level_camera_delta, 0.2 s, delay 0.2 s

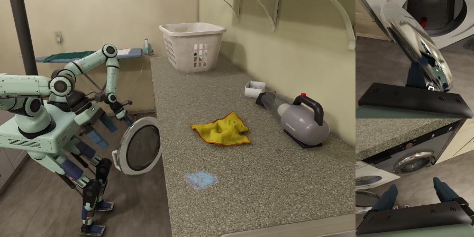R -266 421 679, 50 87 -3, -6 0 -100, 94. L -348 735 1316, 45 89 3, 9 -2 -100, 0. Camera 1365, -2 47 88, 100 4 0

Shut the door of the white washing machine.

R500500500500500500499 L553519404501513486500
